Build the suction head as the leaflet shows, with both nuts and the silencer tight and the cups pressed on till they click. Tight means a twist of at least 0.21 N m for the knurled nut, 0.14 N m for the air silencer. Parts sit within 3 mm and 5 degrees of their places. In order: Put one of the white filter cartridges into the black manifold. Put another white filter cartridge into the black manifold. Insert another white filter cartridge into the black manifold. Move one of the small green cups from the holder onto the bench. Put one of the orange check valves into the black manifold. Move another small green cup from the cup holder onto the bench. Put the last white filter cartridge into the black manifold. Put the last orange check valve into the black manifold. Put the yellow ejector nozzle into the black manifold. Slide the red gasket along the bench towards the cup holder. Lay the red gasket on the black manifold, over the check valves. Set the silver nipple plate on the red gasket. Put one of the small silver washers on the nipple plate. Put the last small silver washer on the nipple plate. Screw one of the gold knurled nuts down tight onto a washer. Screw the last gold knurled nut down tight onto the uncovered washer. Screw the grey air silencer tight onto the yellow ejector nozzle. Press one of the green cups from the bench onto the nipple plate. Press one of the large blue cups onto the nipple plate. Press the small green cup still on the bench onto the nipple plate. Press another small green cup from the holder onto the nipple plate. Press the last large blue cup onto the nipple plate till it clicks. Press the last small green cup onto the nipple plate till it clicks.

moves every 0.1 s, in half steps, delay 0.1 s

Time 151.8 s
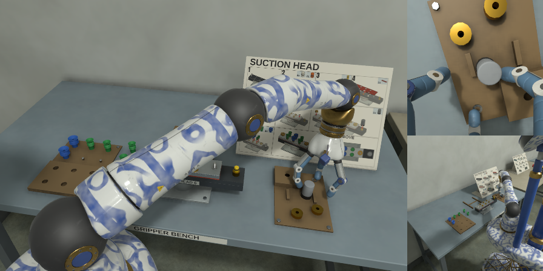C536 R575650409491598481442510580077t500455647i539522647m457524647e514577376

R500480500m504499499
R500488500m504499499
hold
hold
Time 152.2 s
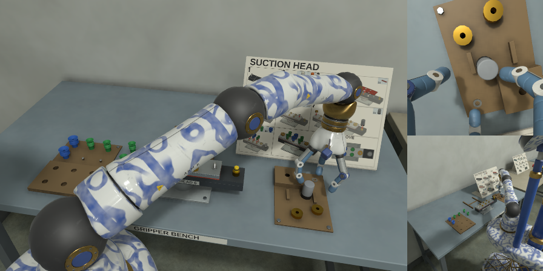C536 R575646409491598481442511580075t500455647i539522647m459523647e514576376

R500490500503494500500t500503497i497499497m502499499e496496495
R499478502506488499500t500508493i493496491m507496493
R499464502510482500500t500511489i489494486m510494488
R501456508513476499500t500512489i490494489m511494488
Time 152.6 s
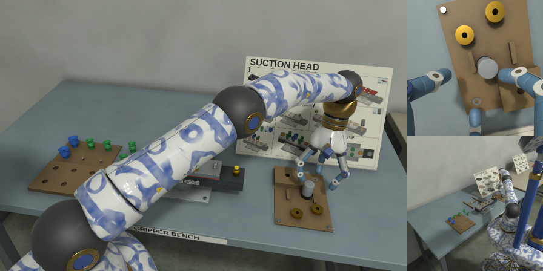C536 R575644409492598482438509578067t500459644i535520643m463521645e513574375

R508472523516472499500t500509493i491495495m510494493
R513494539517470497500i491495499m510495497
R513530539515470496500t500503499i495497500m506497499
R508552530514474495500t500503499i495497499m505497499
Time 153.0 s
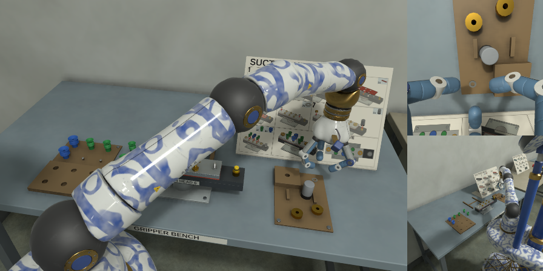C536 R577638414496600491424502565039t500472633i523513633m476514633e513571373

R504556518511480495500t500506500m504497500
R503548510508484496500t500504500i499500500m501499500
R501536506506490499500t500503499i497498498m502499498
R500524503503494500500t500501500i499499500m501499500
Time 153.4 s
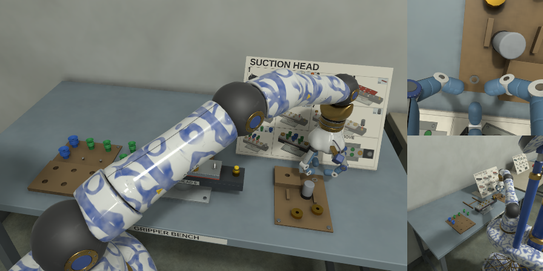C536 R579649419500600499414501552028t500477633i518511633m481511633e514572373

R500514500i499499500m501499500
Rt500502499i497498499m504498499
R501498498t500501500i499500500m501500500
Rt500503499i497498499m503498499
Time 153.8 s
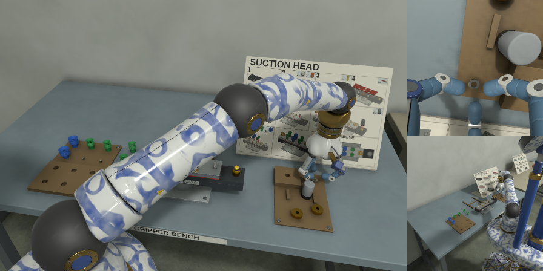C536 R578653419500600500413500549025t500478632i517510632m483510632e514573373

R500500500t500501501i502501501m499501501
R500504500501500498500i502501501
R503508500503502500500m498501501
R503510500503502500500
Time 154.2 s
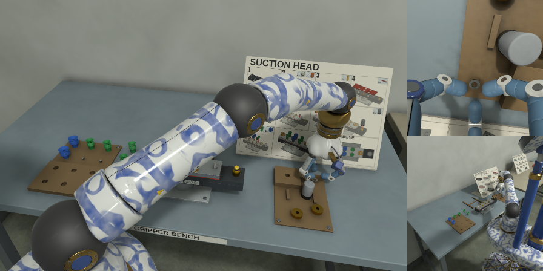C536 R579653419500600500413500549023t500480633i516509632m484509632e514573373

R501512498
R500510500
R500508500
R500508500
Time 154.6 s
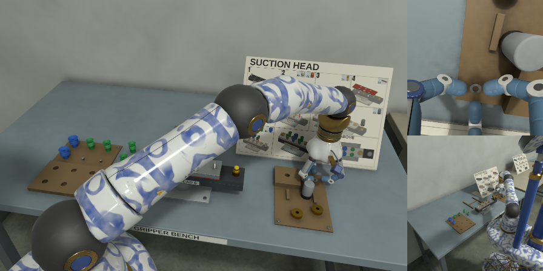C536 R579655419500600501413500550024t500480633i517510633m483510632e514573372

R500508500
R500508500
R500506500
hold
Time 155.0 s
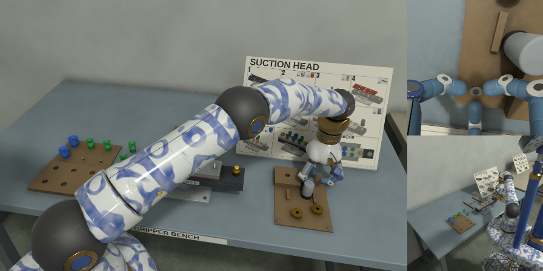C536 R579657419501600501413500550024t500480633i517510633m483510633e515574373

hold
Rt500506500i496498500m504498500
hold
Ri496498500m504498500
Rt500504500i496498500m504497500
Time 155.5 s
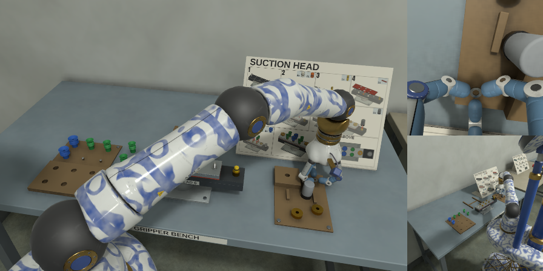C536 R579657419501600501413500550016t500485633i514508632m486508633e515574373

Rt500504500i496498500m504497500
Rt500504500i496498500m504497500
Rt500499500i500499500m501500500
Rt500501498i497498497m503498497
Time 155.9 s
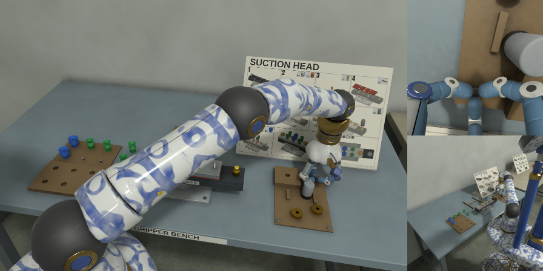C536 R579657419501600501413500550010t500488633i512507633m489506633e515574373

Rt500504496i494497495m506497495
Rt500504497i494497496
hold
R500500500
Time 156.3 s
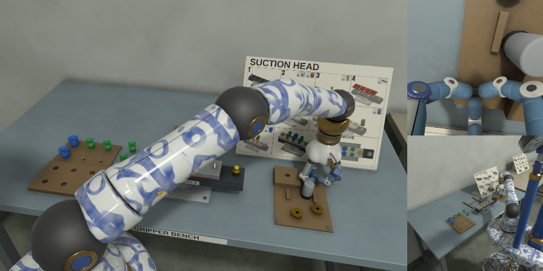C536 R579657419501600501413500550010t500488632i512507632m489506633e515574373

R500494500
R500488500
R500480500
R497472500
R483460500500502500500
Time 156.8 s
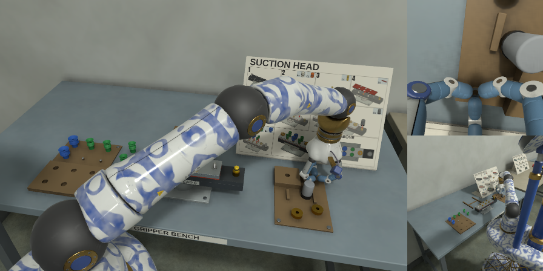C536 R579655419501600501413500550010t500488632i512507632m489506633e514573372

R466450500500504500500
R440448498500506500500
R415452495499506502500
R399456496499508502500
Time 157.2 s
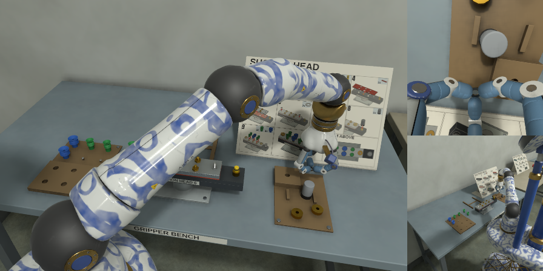C536 R572646419501600502415500552010t500488632i512507632m489506633e509561371

R394460497499510502500
R391466497499510502500
R391472497499510502500
R390474499498510503500
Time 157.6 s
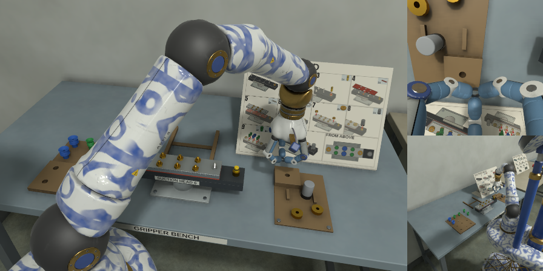C536 R550637419501600502418500558010t500488632i512507632m489506633e494543367

R388476498498510503500
R388480498499508502500
R388482498499508502500
R387482499499510502500
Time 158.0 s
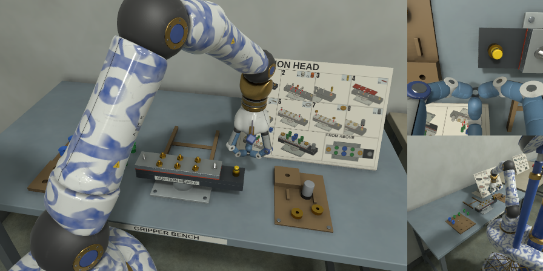C536 R526633418501600501422500563010t500488632i512507632m489506633e479532362

R387484499498510503500
R388488498499510504500
R387490499500510503500
R387490499499510502500
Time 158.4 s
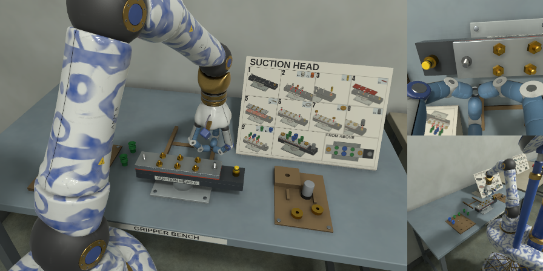C536 R502629418501600501427500569010t500488632i512507632m489506633e467525356

R387492499499510502500
R390498499499508502500
R392502498499506502500
R407506499499506502500
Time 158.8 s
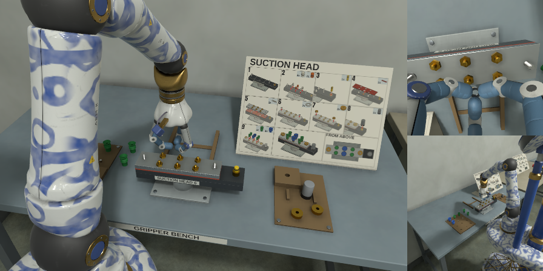C536 R478628418501600501432500574010t500488632i512507632m489506633e457522351

R426510500
R451514499499502502500
R473514500
R487512501
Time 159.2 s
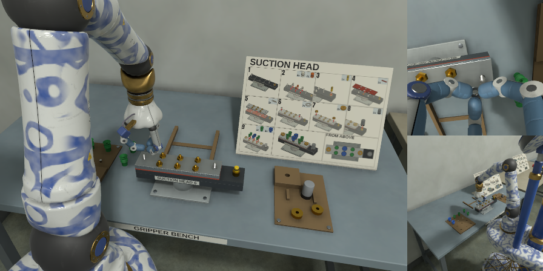C536 R461630418501600500435501576010t500488632i512507632m489506633e454522351

R494506501500500503500
R497502500
hold
hold
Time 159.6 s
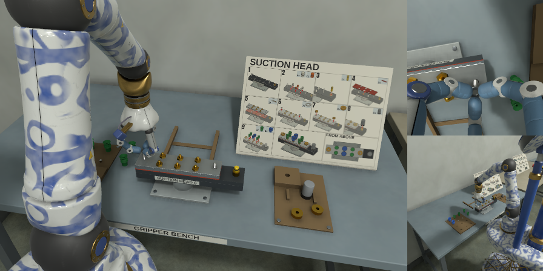C536 R459632418500600500435500576010t500488632i512507632m489506633e454522352

hold
R500502500
R500506500
R500508500
R500508500t500504498m505496496
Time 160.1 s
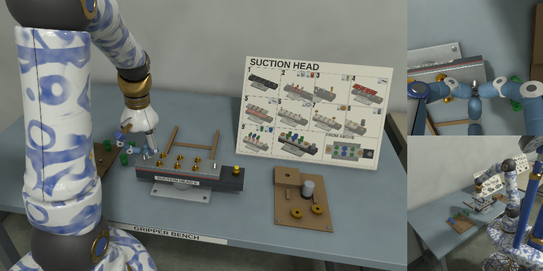C536 R459633418500600500435500576010t500488632i512507632m489506633e454522352

R500508500
R500508500
R500508500
R500508500
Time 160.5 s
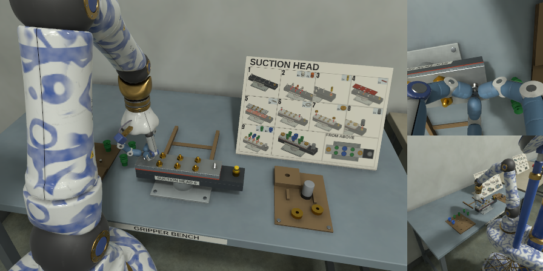C536 R459635418500600500435500576010t500487633i511506632m489506632e454522353

R500508500
R501510498
R501510498
R500508500
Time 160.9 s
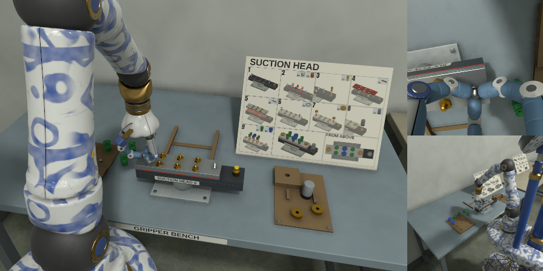C536 R459637418500600500435500576010t500488633i511507632m488506633e454523354

R500506500
hold
hold
hold
Rt500502498i497499498m503498498
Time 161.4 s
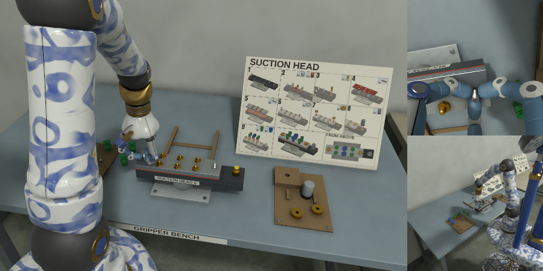C536 R459638418500600500435500576010t500487633i511507632m488506633e455523355

R500500500500502500500t500499500i499500500m501500500
Ri501500500m499501500
Rt500498500i502501500m498501500
Rt500497500i503502500m497501500
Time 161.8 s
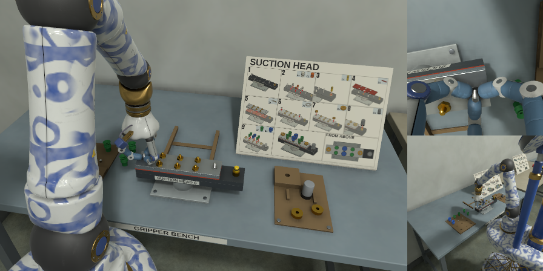C536 R459638418500600500436500576011t500487633i512507632m488506633e455523355

Rt500493500i506503500m495503500
R500494500i504503500
R500486500500498500500m497503500
R500478500t500499500
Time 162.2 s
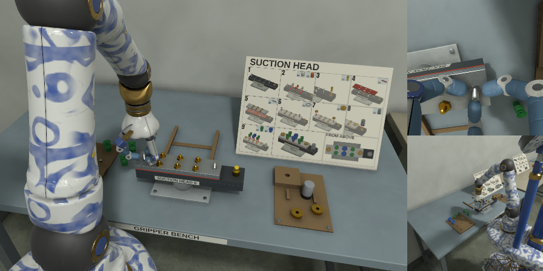C536 R459637418500600500435500576022t500480633i517510632m484509633e455523355

R500472500
R500472500
R500476500
R500486500
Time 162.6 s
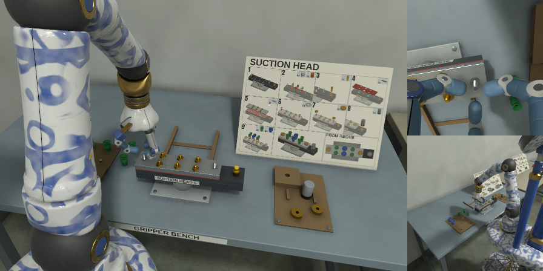C536 R459631418500600500435500576024t500480633i517510632m483510633e454522352

hold
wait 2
Rt500498502i503501502m498501502
Rt500485511i514508511m487508511
Rt500466516i533519517m467519517
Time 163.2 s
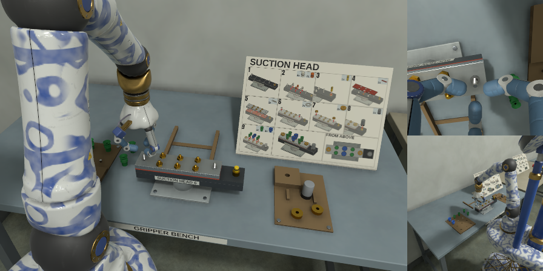C536 R459630418500600500435500576025t500479633i517510633m482510633e453521351

Rt500450512i546526512m454526512
Rt500459503i540523502m460523502
Rt500472497
hold
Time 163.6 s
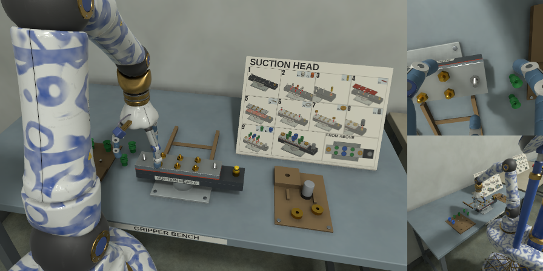C536 R459630418500600500435500576125t500431649i561535649m439535650e453521351

Ri503502499
hold
hold
R512494497500496500500t500509500i494497500m505497500
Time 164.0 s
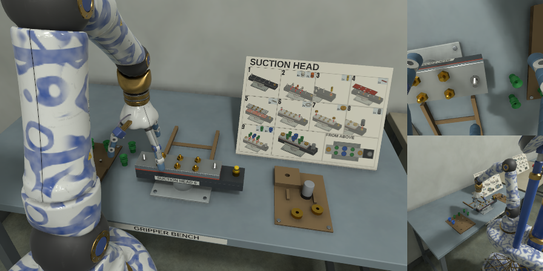C536 R459630418500600500435500576142t500418646i571541646m430541647e453521351

R525488493500494500500t500513500i489494500m510494500
R541486488500490500500t500512500i490494500m510494500
R555488483500486500500t500508500i490494500m510495500
R571488477500482500500t500506500i490494500m510494500
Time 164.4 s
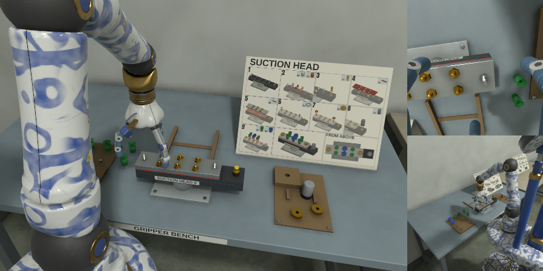C536 R464628416500600500431500573125t500430647i561536647m439535647e454521349

R584488472500482500500t500504500i490494500m510494500
R592490473498482499500t500505500i490494500m510494500
R592494473500480497500t500506500i490494500m510494500
R592496473500480497500t500508500i490494500m510494500
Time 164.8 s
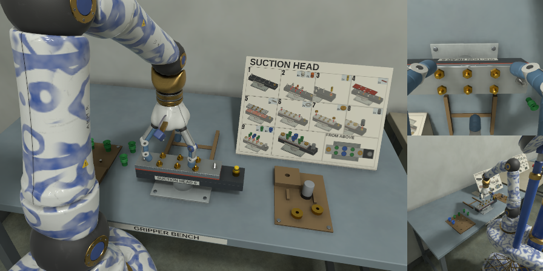C536 R482626411499600500422499563102t500437647i550529647m450529647e456521346

R592496473500480500500t500509500i490494500m510494500
R592498473500480500500t500509500i490494500m510494500
R592502473500480497500t500508500i490494500m511494500
R593504471500480497500t500508500i489494500m511494500
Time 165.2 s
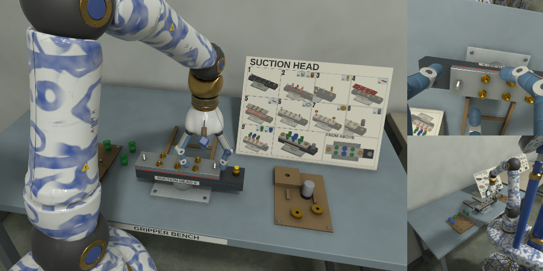C536 R501625405499600500414499550077t500448647i538522647m462522647e461521347

R590506472498482499500t500511500i489494500m511494500
R590508472500482500500t500512500i495497500m505497500
R592510473501480498500t500512500i495497500m505497500
R592514473500480497500t500513500
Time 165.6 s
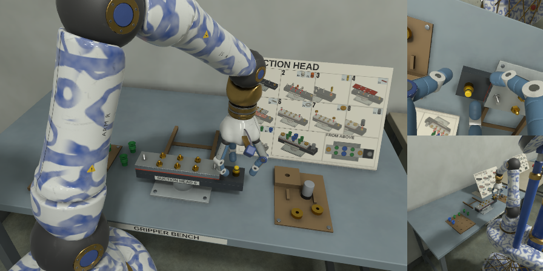C536 R521626398499600500407499537051t500460647i526515647m474515647e470524350

R589518473500480497500t500502499i495497499m505497499
R589524473501480498500t500505498i491495497m509495497
R586530474501480498500t500501500i499500500m501500500
R580540475500482497500t500505499i498499499m502499499
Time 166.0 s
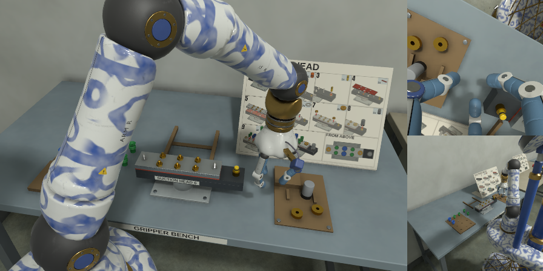C536 R541630392499600500403499523037t500469646i521512646m479512646e481529353

R571550477500486497500t500507499i495497498m505497498
R553552484501488498500t500502501i503502501m497502501
R534550490501490498500
R516542495t500498501
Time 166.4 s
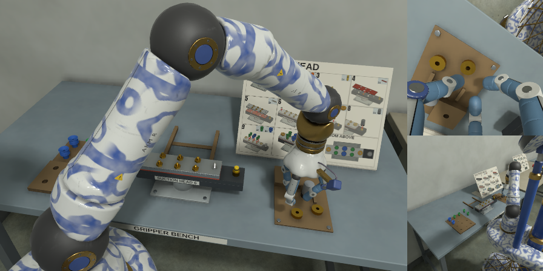C536 R556640387499600500401499511027t500475646i517510645m483510645e494537355

R506530499500498497500
R500516500i501500500
hold
R500500500500500500500
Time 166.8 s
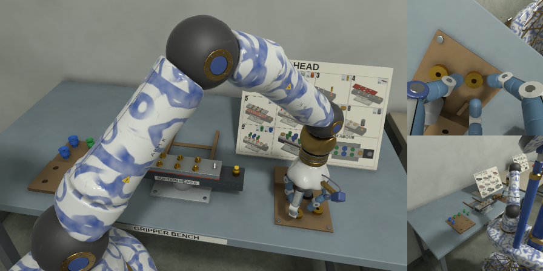C536 R558647386500600500400500508037t500474647i523513647m478513647e497540356

hold
hold
R500510503502500501500
R501520506
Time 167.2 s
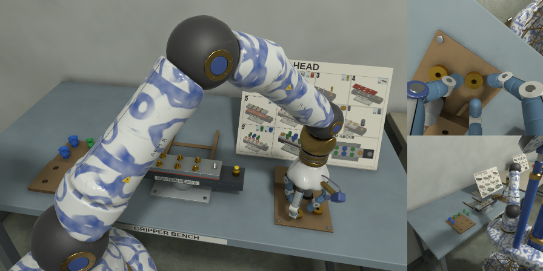C536 R558647386500600500400500508037t500474647i523513646m478513647e497540356

R502524504
R500524503
R498518499
R500512500
